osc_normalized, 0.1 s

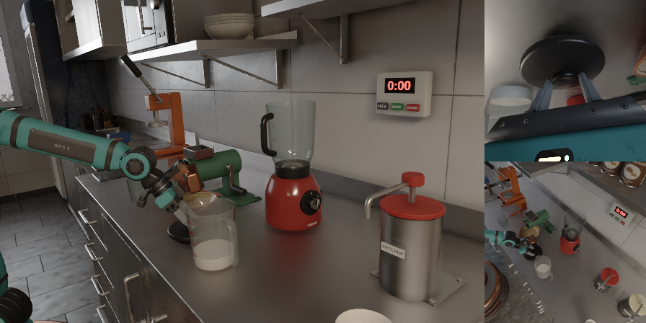R 579 -330 41, 49 -31 -82, 54 84 0, 51. Camera 185 -1214 451, 53 81 -25, 83 -56 -6

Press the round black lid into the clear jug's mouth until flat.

[0.000, 0.001, 0.037, 0.000, 0.000, 0.000, 0.25]
